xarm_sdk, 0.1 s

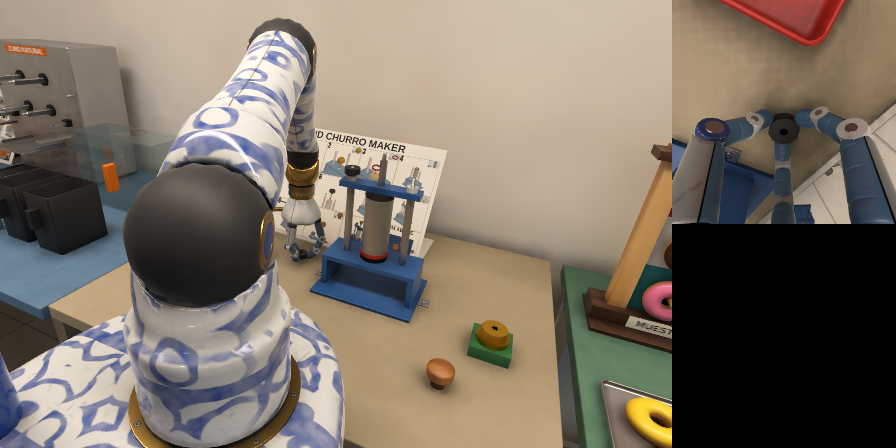R 594 193 16, -1 0 -100, 100 -2 -1, 27, tips 0 -21 146, 19 10 146, -20 10 147. Base. Camera -162 -204 511, 83 34 -44, 40 -91 5
arm.set_servo_cartesian([594.5, 193.3, 15.7, -179.6, 0.2, 88.9])
arm.set_gripper_position(164)
arm.move_thumb(0.0, -21.2, 146.5)
arm.move_index(18.7, 10.3, 146.1)
arm.move_middle(-20.3, 10.0, 146.6)
base.move(0.0, 0.0, 0.0)

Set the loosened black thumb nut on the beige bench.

arm.set_servo_cartesian([594.7, 192.4, 14.3, -179.6, 0.1, 88.8])
arm.set_gripper_position(197)
arm.move_thumb(0.0, -25.0, 146.4)
arm.move_index(21.0, 12.6, 146.0)
arm.move_middle(-22.6, 11.9, 146.3)
base.move(0.1, 0.0, 0.0)
